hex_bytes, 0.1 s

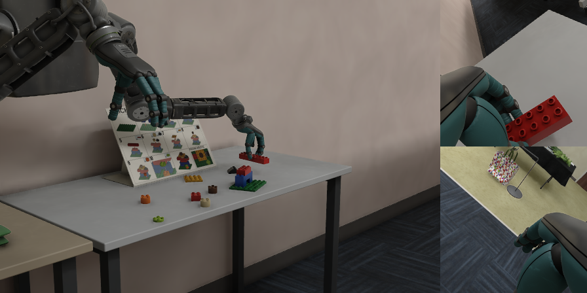R -153 170 1103, 0 100 0, 86 0 -52, 96, tips 15 -12 123, 21 106 124, 4 106 125, -13 107 122. L 129 500 2263, 0 100 0, -70 0 -71, 26, tips 15 -25 124, 24 -66 126, 6 -66 125, -10 -40 61. Base. Camera 1308, 0 20 98, 100 0 0

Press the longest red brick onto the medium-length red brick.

80080080080080080000080080080080080080080080080080080080084185A7858057FF8EBE108008008008008008008008008008007F97EC800800800
